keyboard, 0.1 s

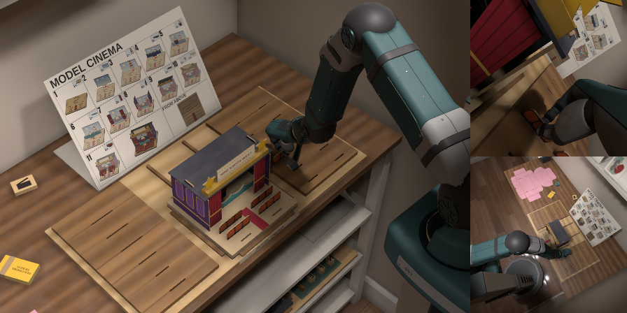R 117 1326 1271, 14 96 23, -72 -6 69, 0, tips 15 39 124, 16 53 126, 6 43 74. Base. Camera 1380, 0 73 69, 100 0 0

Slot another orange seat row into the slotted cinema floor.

> r4
